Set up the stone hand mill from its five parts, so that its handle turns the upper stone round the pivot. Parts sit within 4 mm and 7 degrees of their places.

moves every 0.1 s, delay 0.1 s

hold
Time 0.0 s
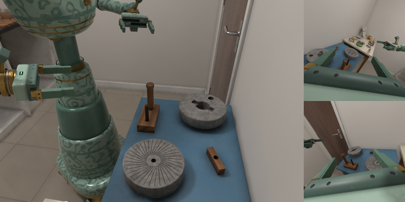C535 R446573379592516535535504406110e348531403 L486569471523516404404486475110e417548567

R500499500 L500499500
hold
Re498503500 Le501505503
Re496506500 Le502508504
Re495507500 Le502510506
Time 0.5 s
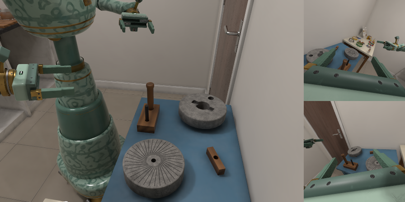C535 R446573379592516535535504406110e347532403 L486569471523516404404486475110e417548568

Re495508500 Le503511506
Re494509500 L500499500e503513506
R500499501e494510500 L500498500e503514507
Re494511500 Le504515507
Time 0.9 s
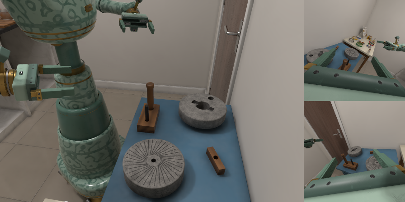C535 R446573379592516535535504406110e345535403 L486569471523516404404486475110e418553570

Re494512500 Le505517507
Re494512500 L499499500e505518506
Re494512499 Le505518506
Re495512499 Le505518505
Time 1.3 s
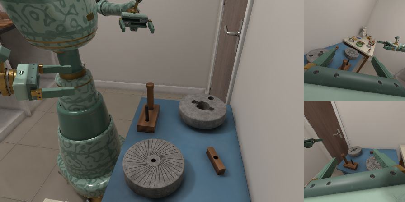C535 R446573379592516535535504406110e342540403 L486569471523516404404485475110e420560573

Re495512500 Le505519503
Re496513500 Le505519503
Re496512500 Le505519502
R500500501e496511499 Le505519501
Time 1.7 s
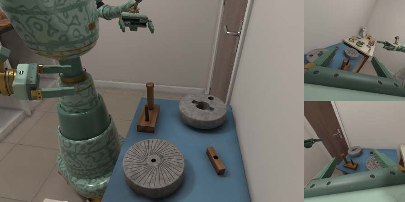C535 R446573379592516535535504406110e340545403 L486569471523516404404486475110e422568575

Re497512499 Le505520501
Re497512500 L500499501499500500500e506520500
Re497512500 Le506520500
Re498511500 Le506518499
